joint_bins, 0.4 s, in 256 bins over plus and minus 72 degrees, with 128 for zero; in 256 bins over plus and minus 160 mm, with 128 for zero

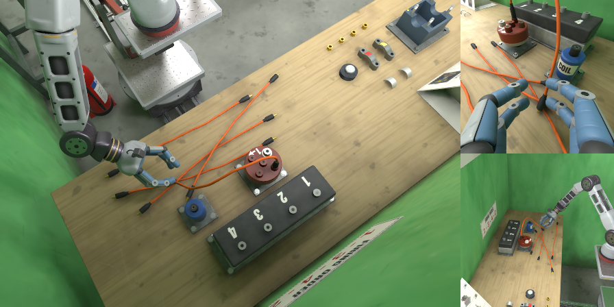R joints 45 41 103 68 59 -47, 832 -258 77, 58 54 -61, 68 -73 0, 28, tips 18 -22 147, 18 22 147, -18 22 147, -18 -22 147. Torso joints 394. Base. Camera 1145 -248 926, -29 18 -94, 56 83 -2

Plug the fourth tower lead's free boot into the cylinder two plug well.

121 119 144 158 100 130 56 128 128 128 128 128 128 128 128 128 128 128 128 128 128 128 128
